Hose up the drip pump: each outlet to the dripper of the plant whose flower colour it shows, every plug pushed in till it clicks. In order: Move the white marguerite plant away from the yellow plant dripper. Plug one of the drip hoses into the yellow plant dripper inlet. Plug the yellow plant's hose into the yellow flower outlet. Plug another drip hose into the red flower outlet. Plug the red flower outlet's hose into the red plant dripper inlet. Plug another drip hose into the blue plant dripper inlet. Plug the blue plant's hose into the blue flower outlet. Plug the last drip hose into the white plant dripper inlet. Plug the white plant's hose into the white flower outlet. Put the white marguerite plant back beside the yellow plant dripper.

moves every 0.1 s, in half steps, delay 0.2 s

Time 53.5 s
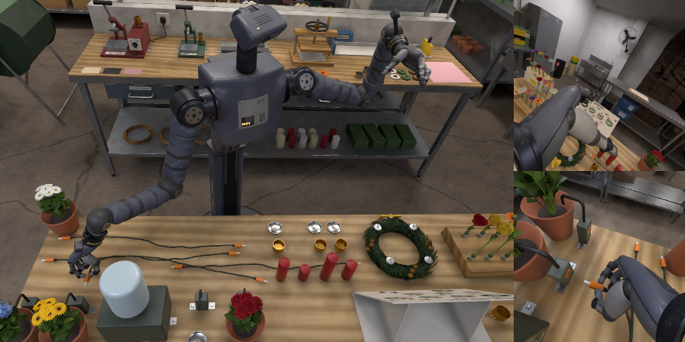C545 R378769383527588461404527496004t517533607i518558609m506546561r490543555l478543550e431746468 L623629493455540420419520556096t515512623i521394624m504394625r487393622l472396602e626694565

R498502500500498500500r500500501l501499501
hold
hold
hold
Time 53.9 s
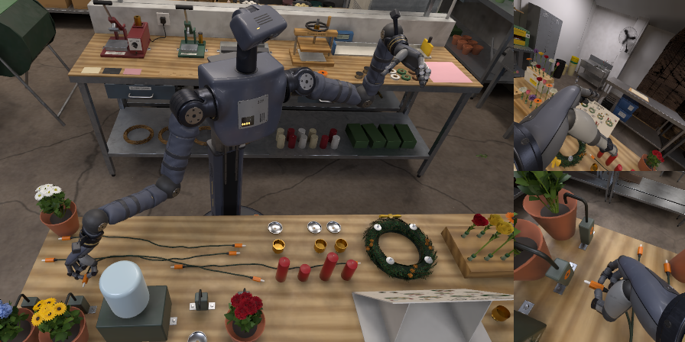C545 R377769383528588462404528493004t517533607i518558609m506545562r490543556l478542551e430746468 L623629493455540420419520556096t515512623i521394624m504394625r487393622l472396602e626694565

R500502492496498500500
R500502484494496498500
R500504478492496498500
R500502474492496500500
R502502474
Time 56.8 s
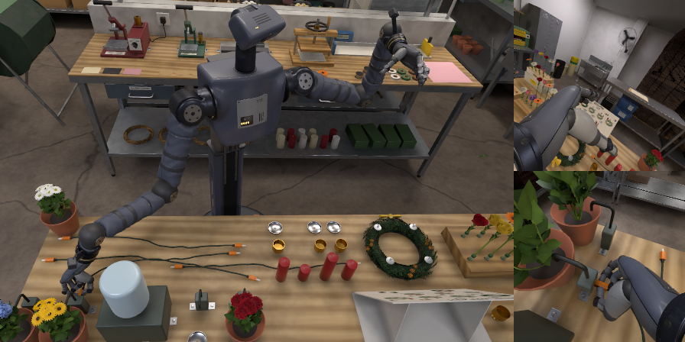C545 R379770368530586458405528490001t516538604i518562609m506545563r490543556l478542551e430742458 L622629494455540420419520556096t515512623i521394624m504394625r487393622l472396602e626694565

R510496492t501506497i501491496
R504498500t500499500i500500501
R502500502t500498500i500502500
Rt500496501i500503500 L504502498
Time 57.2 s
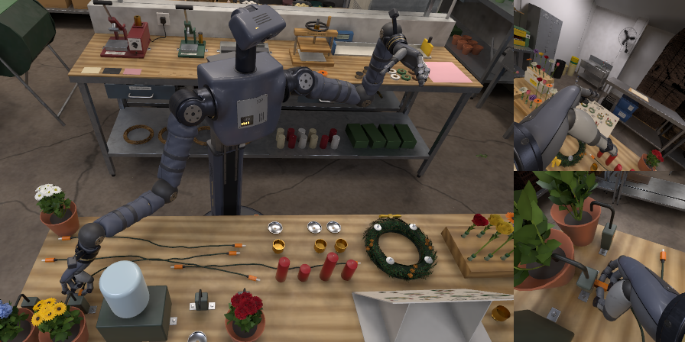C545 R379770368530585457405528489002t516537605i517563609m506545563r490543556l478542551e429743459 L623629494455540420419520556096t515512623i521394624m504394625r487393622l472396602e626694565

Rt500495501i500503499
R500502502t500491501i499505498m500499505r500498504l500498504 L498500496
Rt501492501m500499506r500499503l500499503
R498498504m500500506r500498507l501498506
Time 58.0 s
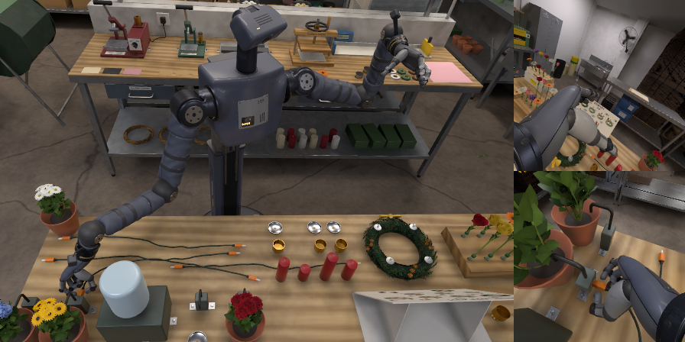C545 R379766371530585457405527488016t517526606i517569608m506544573r490541563l478540557e429743460 L623629493455540420419519556096t515512623i521394624m504394625r487393622l472396602e626694565

R564484520492492506500m500500501r500500502 L502500502
R584496521490488508500r500500502l500500501
R598504521488486508500r500499501e548526564
R602504519488484508500r500499501e519520578
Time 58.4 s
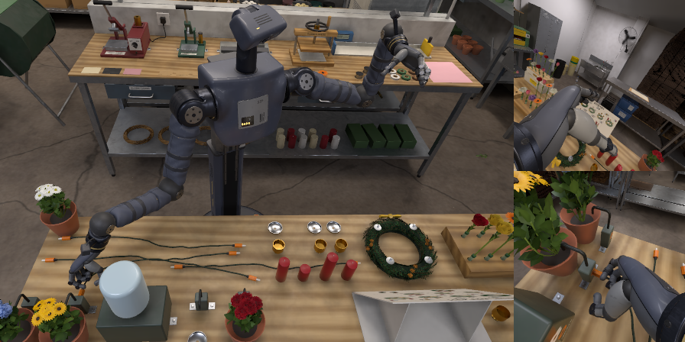C545 R391764374529584454404522481016t517525606i517569608m506544574r490541565l478540558e436747468 L623629493455540420419520556096t515512623i521394624m504394625r487393622l472396602e626694565

R602504519488480508500l501499501e485510586
R602504521490478506500e463502582
R604506521492478504500e451494570
R604504519494476504500e442486554
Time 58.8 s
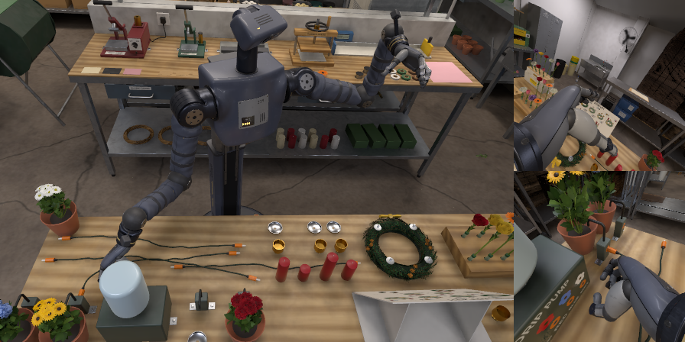C545 R416765379530582451407514465016t517525606i517569608m506544574r490540566l479539559e436750485 L623629493455540420419520556096t515512623i521394624m504394625r487393622l472396602e626694565

R604504519496474504500e442482538 L500500500
R604506521496472506500e468488526
R602506521496472506500e492496520
R602504519496472504500e490496510
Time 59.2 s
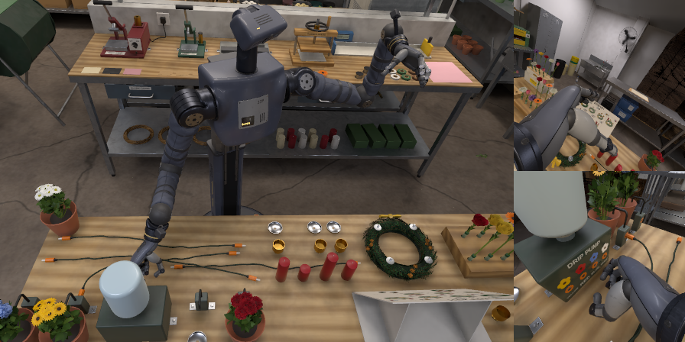C545 R439766383536582455415508448016t517525606i517569608m506544574r490540566l479539559e426747494 L623629493455540420419520556096t515512623i521394624m504394625r487393622l472396602e626694565

R602504519496470504500e484494502
R602504519496470504500e494498500
R602504519496470504500e508502496
R602502519496468506500e514506492
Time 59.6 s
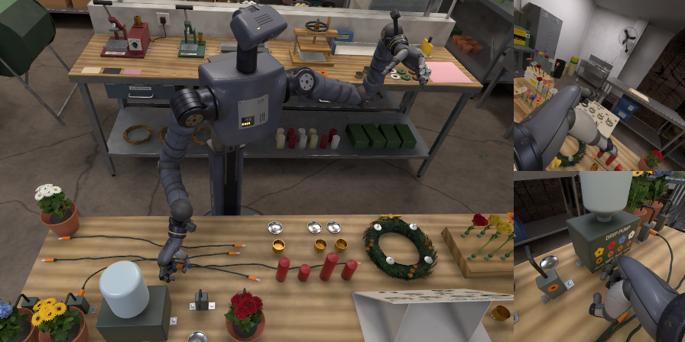C545 R458767387541582460426504433016t517525606i517569608m506544574r490540566l479539559e425747496 L623629493455540420419519556096t515512623i521394624m504394625r487393622l472396602e626694565

R602502519498468506500e514506484
R602504519500468506500e514506478
R594504517502468506500
R584504517504470506500
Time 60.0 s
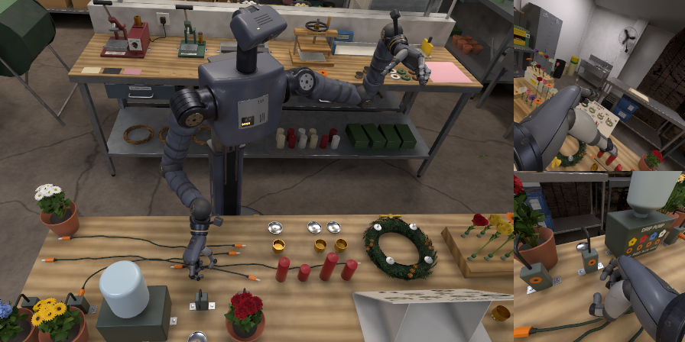C545 R483768392546584470446499416016t517525606i517569608m506544574r490540566l479539559e429748493 L623629493455540420419519556096t515512623i521394624m504394625r487393622l472396602e626694565

R574502515504474506500
R564502512502478504500
R554502510502480504500
R546502508502484504500
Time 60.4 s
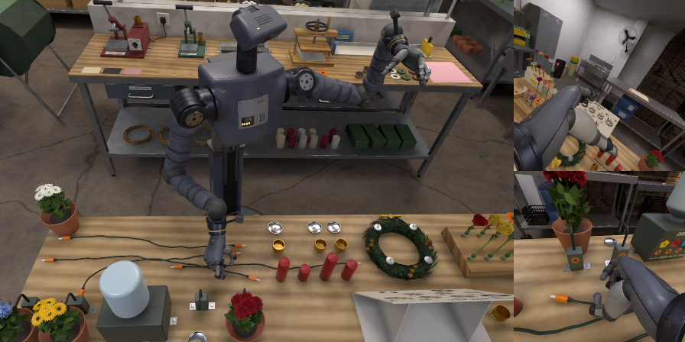C545 R497768395547586480461499408016t517525606i517569608m506544574r490540566l479539559e433749487 L623629493455540420419520556096t515512623i521394624m504394625r487393622l472396602e626694565

R534500506502488502500
R522500504500492500500e502500484
R512500502500496500500e496498490
R502500500500498500500e498498496
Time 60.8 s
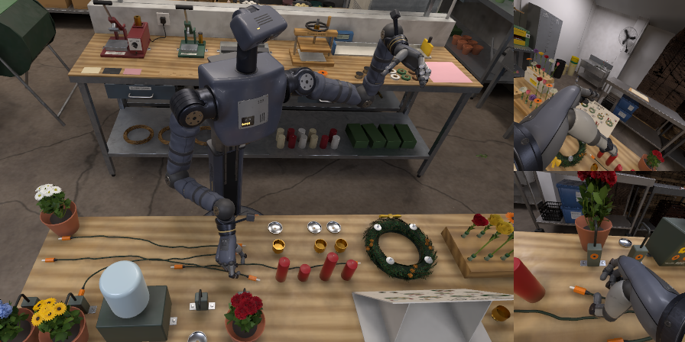C545 R505768397546587485470499405016t517525606i517569608m506544574r490540566l479539559e435750483 L623629493455540420419519556096t515512623i521394624m504394625r487393622l472396602e626694565

hold
hold
hold
R508510496
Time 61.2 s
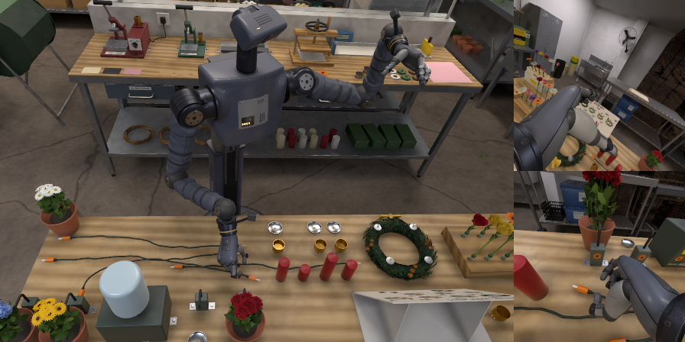C545 R505769397547587485471499404016t517525606i517569608m506544574r490540566l479539559e435749483 L623629493455540420419520556096t515512623i521394624m504394625r487393622l472396602e626694565

R518522494
R526530492502498500500
R530536492e508500482
R526534492e498496474
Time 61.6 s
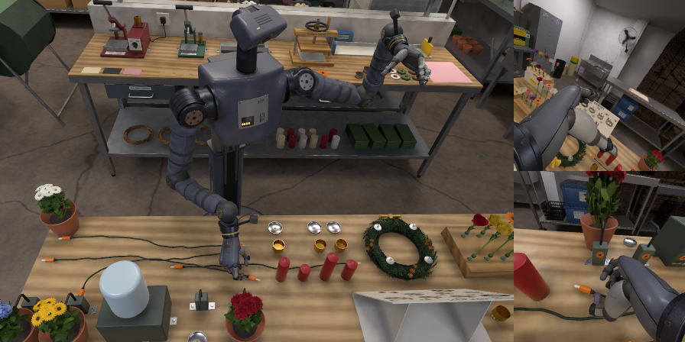C545 R510774395547587487472500404016t517525606i517569608m506544574r490540566l479539559e437750482 L623629493455540420419520556096t515512623i521394624m504394625r487393622l472396602e626694565

R518530494e498498482
R512524496
R508516498
R506508500
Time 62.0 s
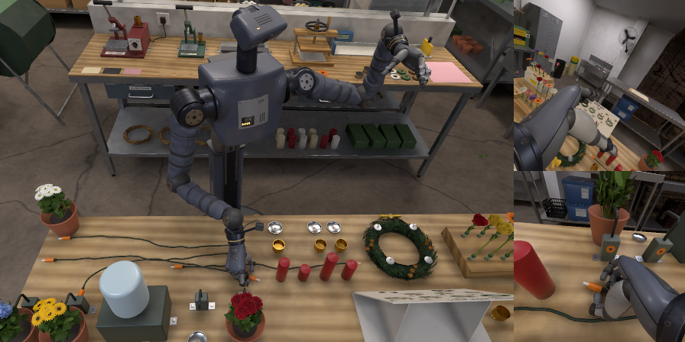C545 R513779394547587486472500404016t517525606i517569608m506544574r490540566l479539559e438750479 L623629493455540420419520556096t515512623i521394624m504394625r487393622l472396602e626694565

hold
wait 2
R500500500t501505500i501495500
R502500500
Ri501495500
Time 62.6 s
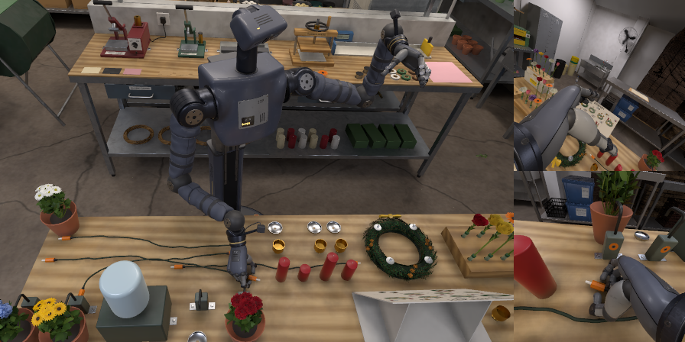C545 R514780394547587486472500404015t517526606i517568608m506544574r490540566l479539559e439750479 L623629493455540420419520556096t515512623i521394624m504394625r487393622l472396602e626694565

Ri500495500
Rt500501500i500495500
Rt500502500i501495500
Rt500503500i501494500
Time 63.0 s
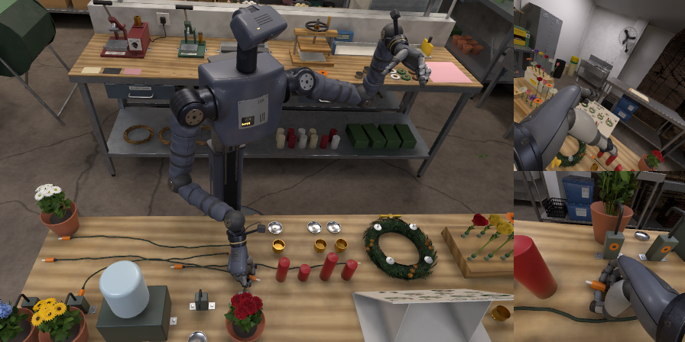C545 R514780394547587486472500404007t518530606i518561608m506544574r490540566l479539559e439750479 L623629493455540420419520556096t515512623i521394624m504394625r487393622l472396602e626694565

R500498500t500504500i501494500
R500488500t500504498i500495497
R498478500500502500500t502514492i503487490m500500497r500500497l500500498
R486468498502508500500t503523485i505480483
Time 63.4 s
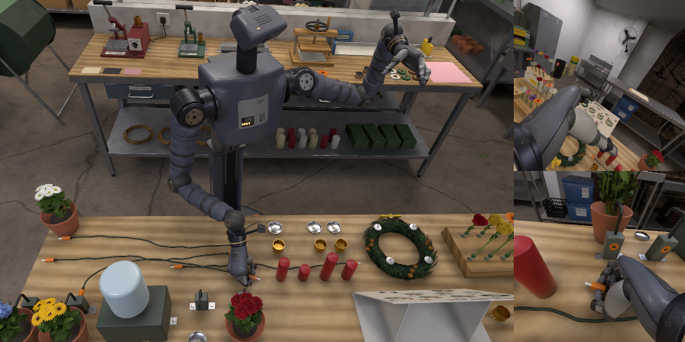C545 R514779394547587486472500404004t517532607i518557609m506544574r490540566l479539559e439750478 L623629493455540420419520556096t515512623i521394624m504394625r487393622l472396602e626694565

R474464498504514500500t503525483i505477481m500500497r500500497l501500497
R462460498504520500500t502523485i505478484m500500497r500500497l501501497
R452458498506526500500t501519489i504481488m500500497r500500497e500500500
R442456496508530500500t501514493i503485491m500500497r500500497l500500498e492498490
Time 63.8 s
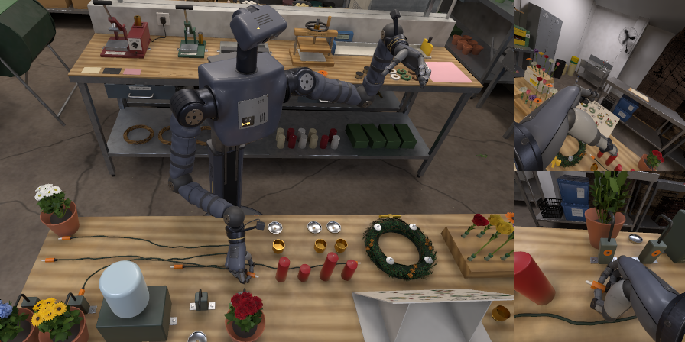C545 R509772394545588484463502407003t518533606i519558608m506544570r490540563l479539556e440750479 L623629493455540420419519556096t515512623i521394624m504394625r487393622l472396602e626694565

R438458494508532498500t501515492i503484490m500500497r500500497l500500498e484494482
R432466494508534498500t501518489i504482487m500500497l500500498e488496488
R428474493508536498500t502520487i505479485m500500497r500501497l500501498e496498498
R424484493508536498500t502522485i505477483m500500497l500501498
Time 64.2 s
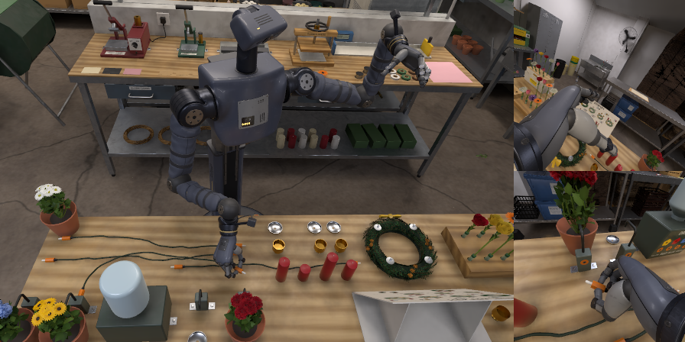C545 R496763393542588478442508419002t518534607i518558609m506544566r490540559l479540554e437749477 L623629493455540420419519556096t515512623i521394624m504394625r487393622l472396602e626694565

R424492493508534498500t503525483i506476480
R422498493508534496500t503524484i506476481m500501498r500501499
R420498493508534496500t502522486i505478484l500501499
R420502493508534496500t501518489i504481487m500501498r499501498l500501498e492500504
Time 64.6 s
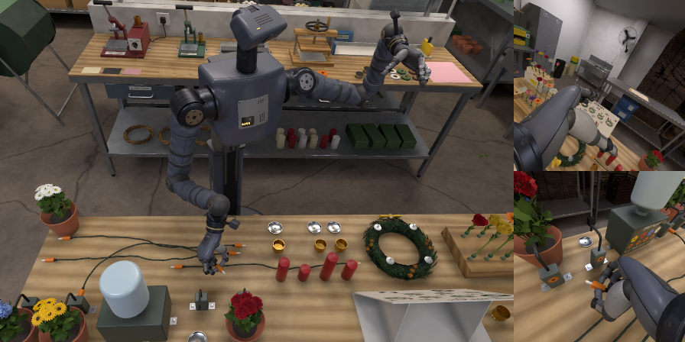C545 R481761391538589474425513435002t518534607i518558609m506544564r490541557l478541552e437750479 L623629493455540420419520556096t515512623i521394624m504394625r487393622l472396602e626694565

R420504493506536496500t500513492i503485490m500501498e492500502
R422508493506536496500t501512493i503486491m500501499r499501499l500501499e496500504
R426512493506534494500r500502500e500500504
R432516494504530494500m500500501
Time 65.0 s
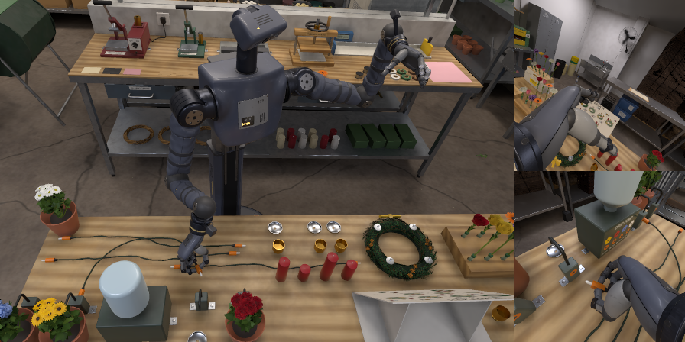C545 R462762390534589468410520460003t518534607i519558609m506546561r490542555l478542550e436750480 L623629493455540420419519556096t515512623i521394624m504394625r487393622l472396602e626694565

R440520494504528496500l500500501
R448520496504524496500
R456518496502522496500
R462516498502518498500e496498500
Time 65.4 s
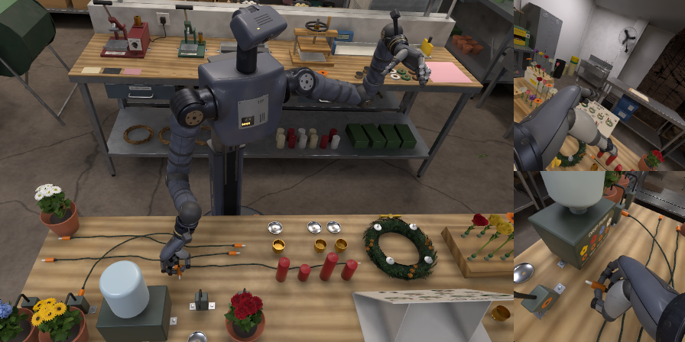C545 R450765388531588465405524479003t518533607i518558609m506546562r490544556l478542550e436750481 L623629493455540420419520556096t515512623i521394624m504394625r487393622l472396602e626694565

R470514498502514498500e484496496
R476510498502512498500e484496496
R482508498
R492504498500504500500
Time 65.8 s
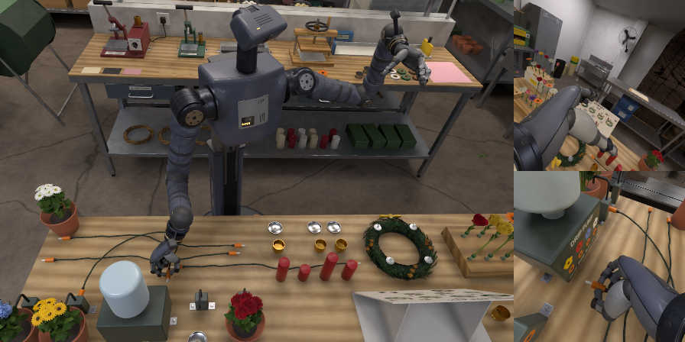C545 R441769388528588462404527492003t518533607i518558609m506546562r490544556l477542551e434749481 L623629493455540420419520556096t515512623i521394624m504394625r487393622l472396602e626694565

R498502500
hold
hold
hold
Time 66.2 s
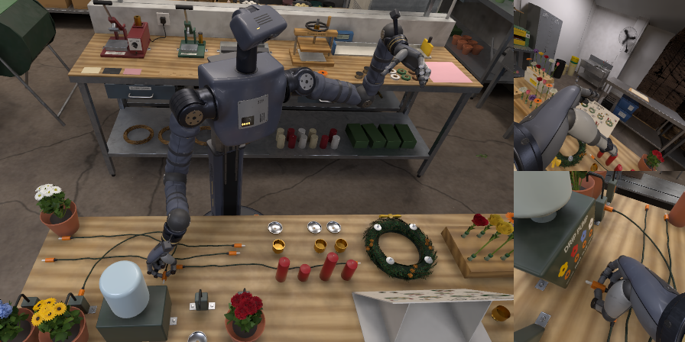C545 R440769387527588462404527494003t518533607i518558609m506546562r490544556l477542551e434749481 L623629493455540420419520556096t515512623i521394624m504394625r487393622l472396602e626694565

R500500490502498500500
R500502480504496500500
R500502474506496500500
R500502472506496500500
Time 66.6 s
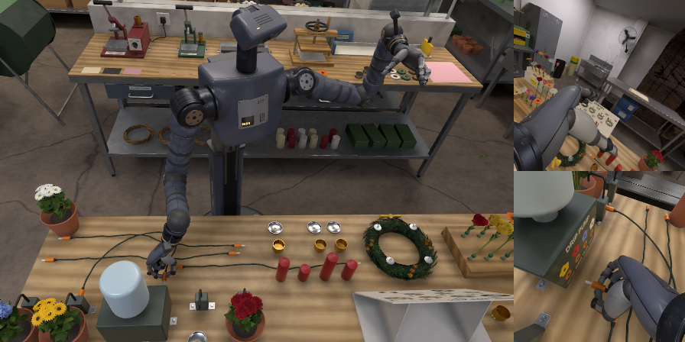C545 R440770385528589464404527492003t518533607i518558609m506546562r490544556l477542551e434749479 L623629493455540420419520556096t515512623i521394624m504394625r487393622l472396602e626694565

R500500472
R500500476502498500500
R500500482
R502500486
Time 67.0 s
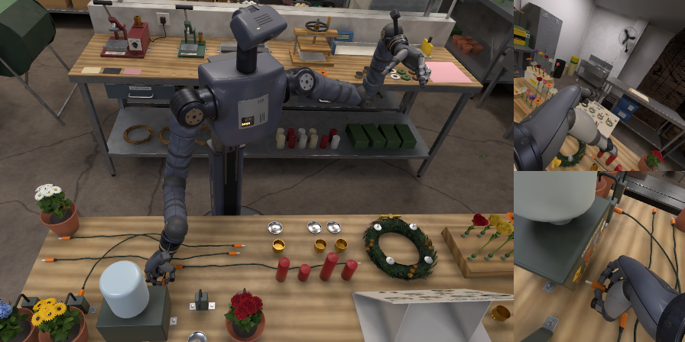C545 R440770379529590467404527491003t518533607i518558609m506546562r490544556l477542551e435748472 L623629493455540420419520556096t515512623i521394624m504394625r487393622l472396602e626694565

R502500488
R500500486
R502500486
R504498484
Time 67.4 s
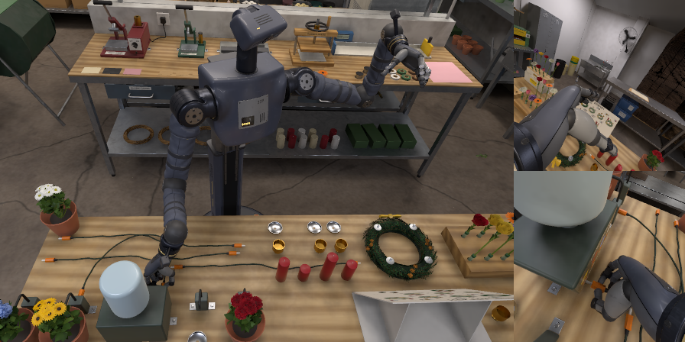C545 R441770377529590467404527491003t518533607i518558609m506546562r490544556l477542551e435747470 L623629493455540420419520556096t515512623i521394624m504394625r487393622l472396602e626694565

R506498484t500513493i503485490
R508498482t501516491i504482488
R508498478t502518489i505480485
R512498478t503521487i505478483
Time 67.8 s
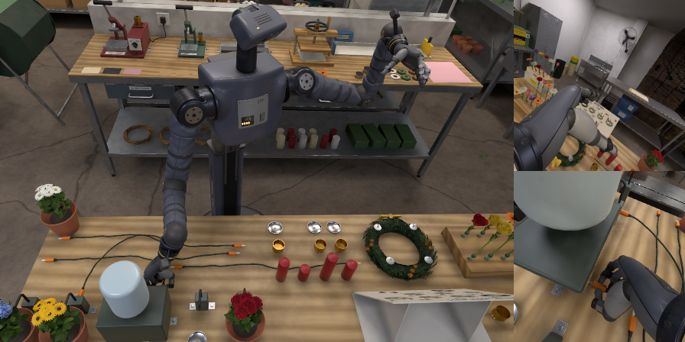C545 R441770375528590467404527492003t517534606i519558609m506546562r490544556l477542551e436747467 L623629494455540420419520556096t515512623i521394624m504394625r487393622l472396602e626694565

R512496478t504523486i506476481 L504502498
R514496476t505525483i506474480
R516496474
R516496472498498498500e500494482
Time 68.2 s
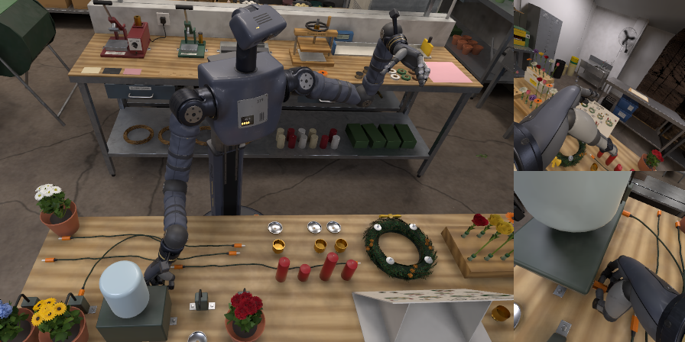C545 R441770374528590468404527493002t515535605i518559609m506546562r490544556l477542551e437747466 L622629494455540420419520556096t515512623i521394624m504394625r487393622l472396602e626694565

R518494474
R518494480
R518494478 L504502494
R520494478
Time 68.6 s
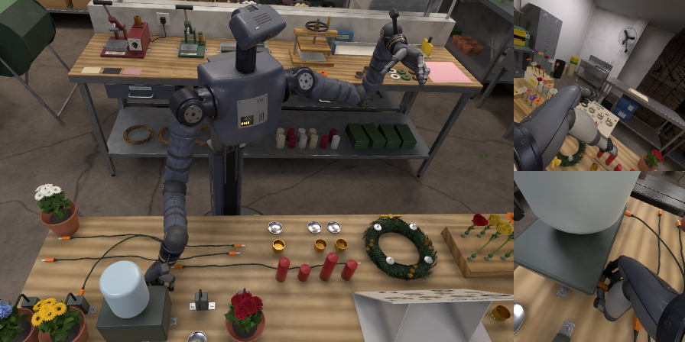C545 R442770373528590468404528493001t514537605i518561609m506546562r490544556l477542551e437746464 L622629494455540420419520556096t515512623i521394624m504394625r487393622l472396602e626694565

hold
hold
hold
hold
R508496490t503511493i503483491
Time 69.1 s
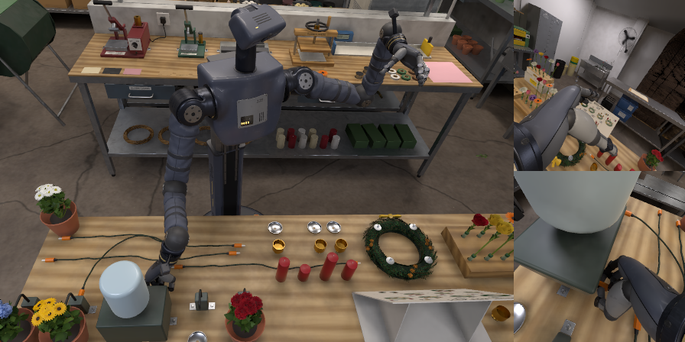C545 R442770372528590467404528494001t514538605i518562609m506546562r490544556l477542551e437746464 L622629494455540420419520556096t515512623i521394624m504394625r487393622l472396602e626694565

R502498500t500499500i500499500
R502498500t499499500i499501500
R502498498t499497500i496502499 L504502496
Rt500496501i499503499
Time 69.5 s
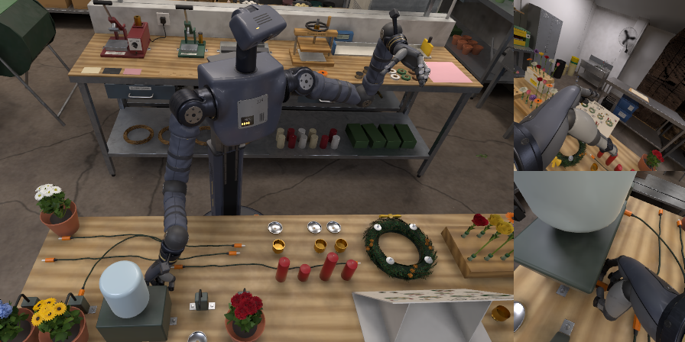C545 R442769373529590467404528492003t515537605i519564610m506546562r490544556l477542551e437747465 L623629494455540420419520555096t515512623i521394624m504394625r487393622l472396602e626694565

R500500502t500491501i498506499m500499503r500499502l500499502 L498500498
Rt501491502i498506498m500498507r500498506l500499503
R498498502t502492502i499503499m500498507r500498504l501498503
R494488506t502496500i500499499m500499507r500498506l501498505
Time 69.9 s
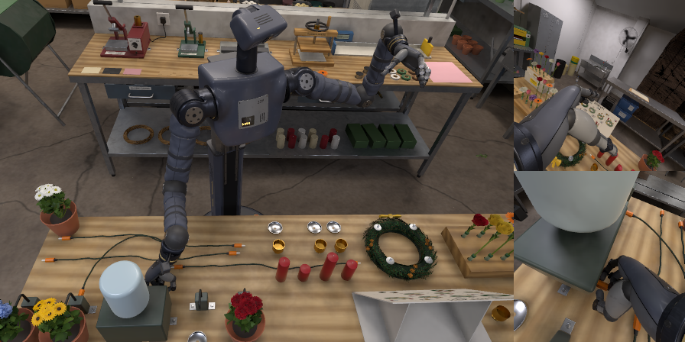C545 R443769373529590467404528491013t515529606i517570609m506544565r490542558l477542552e436747465 L623629493455540420419519556096t515512623i521394624m504394625r487393622l472396602e626694565

R490478510500502500500m500500505r500499505l501499503
R478472514500506502500m500500504r500499505 L500498504
R464474520498512504500i500499500r500500502l500500502
R444484524498520504500r500500501
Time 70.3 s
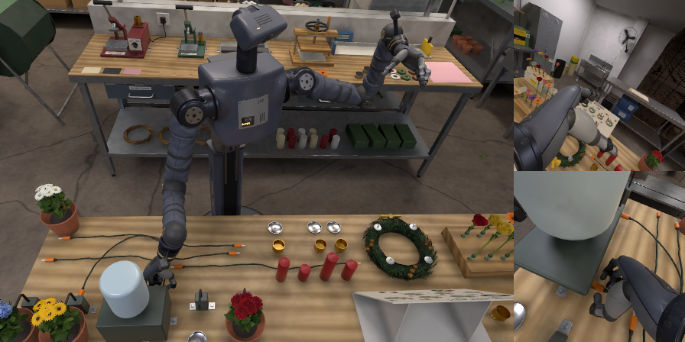C545 R439765375527590466404527494016t516525606i517569608m506543573r490540565l478540557e435746466 L623629493455540420419520556096t515512623i521394624m504394625r487393622l472396602e626694565

R430494525498528506500m500500501
R420502525498532508500l501500501e478500520
R416506525498534508500
R414506527498534508500l501500501
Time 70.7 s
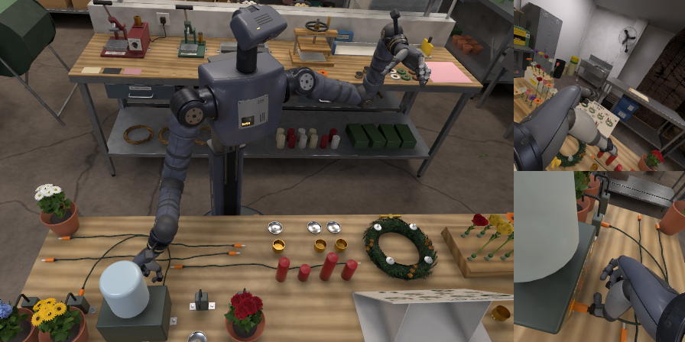C545 R425764380517590460403523511015t516526606i517569608m506543574r490540566l478540558e432747470 L623629493455540420419520556096t515512623i521394624m504394625r487393622l472396602e626694565

R414506527498536508500
R414506527498536508500l500499501
R414504525498534510500e482496506
R414504525500534510500e480494502
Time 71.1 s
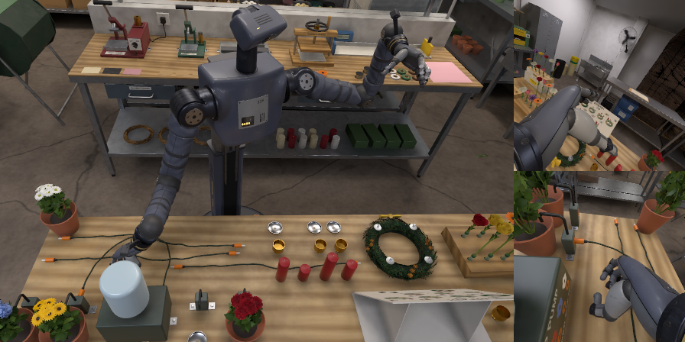C545 R404765386499590456409518538015t516526606i517569608m506543574r490540566l479539559e429747473 L623629493455540420419519556096t515512623i521394624m504394625r487393622l472396602e626694565

R414504527502536510500e482494496
R414506527502536508500e484492492
R414506527502536508500e482492490
R414504525502536510500
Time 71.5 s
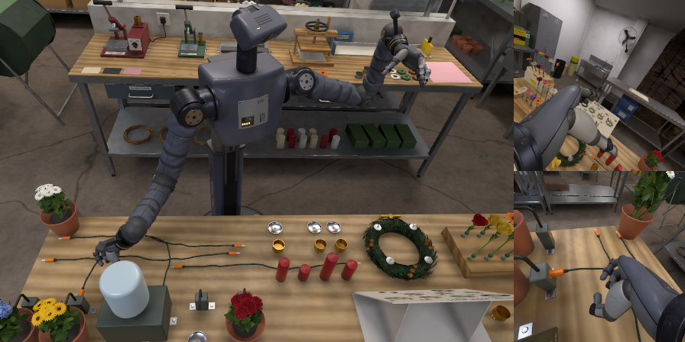C545 R384766392483590459421512561016t516526606i517569608m506543574r490540566l479539560e425745472 L623629493455540420419520556096t515512623i521394624m504394625r487393622l472396602e626694565

R416504525502534510500
R416504525502534508500
R416504525504534508500
R424504523504532506500
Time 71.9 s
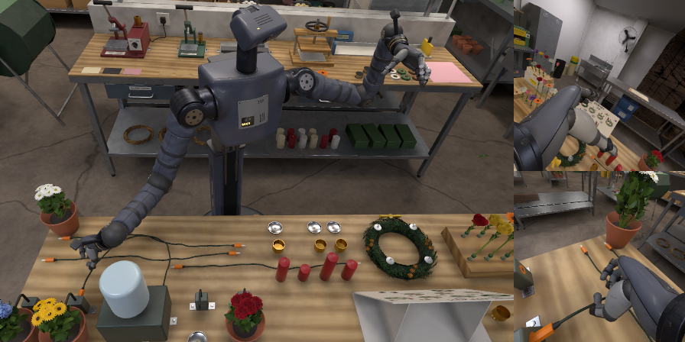C545 R365767398467589467439507579016t516526606i517569608m506543574r490540566l479539560e421743469 L623629493455540420419519556096t515512623i521394624m504394625r487393622l472396602e626694565

R432504522504528506500
R440504518504524506500e474478478
R446502516504522506500
R456500514502518504500
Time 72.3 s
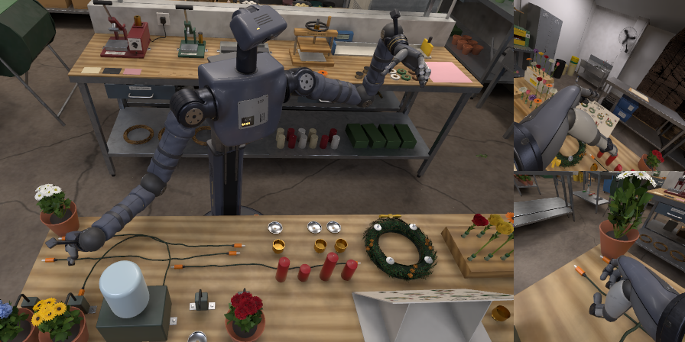C545 R350768403458588478456502590016t516526606i517569608m506543574r490540566l479539560e416739463 L623629493455540420419520556096t515512623i521394624m504394625r487393622l472396602e626694565

R464502512502514502500
R472502508502512502500
R480500506500508502500
R490498502500504502500
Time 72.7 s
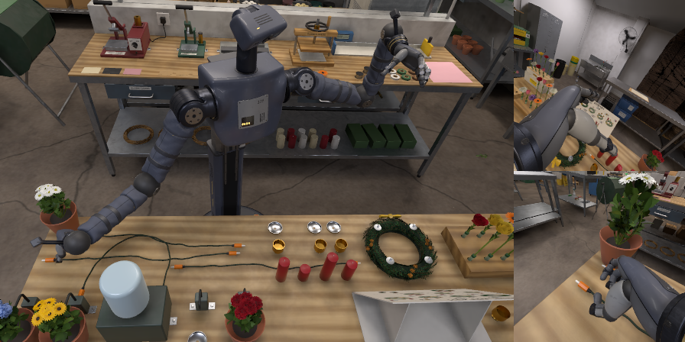C545 R343768406455588483465500594016t516526606i517569608m506543574r490540566l479539560e413735459 L623629493455540420419520556096t515512623i521394624m504394625r487393622l472396602e626694565

hold
hold
hold
hold
R494512498 L500500500
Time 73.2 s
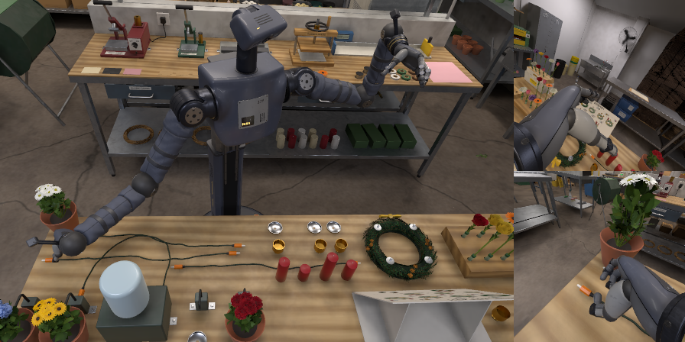C545 R342768406454587484467500594016t516526606i517569608m506543574r490540566l479539560e412735459 L623629493455540420419519556096t515512623i521394624m504394625r487393622l472396602e626694565

R488524496500502498500
R484534492500504498500
R482538492
R482536492
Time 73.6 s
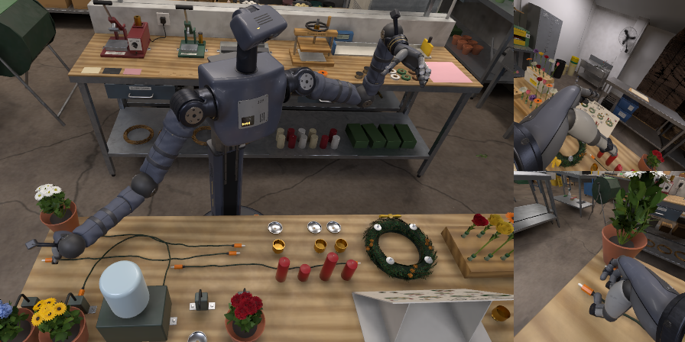C545 R340773405454588485468500595016t516526606i517569608m506543574r490540566l479539560e412733456 L623629493455540420419520556096t515512623i521394624m504394625r487393622l472396602e626694565

R484530494
R488522496
R492514498
R496508498
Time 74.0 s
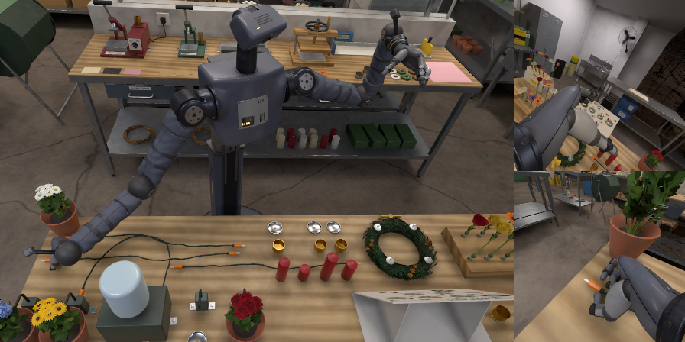C545 R337779404454588485469500595016t516526606i517569608m506543574r490540566l479539560e411731453 L623629493455540420419520556096t515512623i521394624m504394625r487393622l472396602e626694565

R500502500500502500500
hold
R500500500
hold
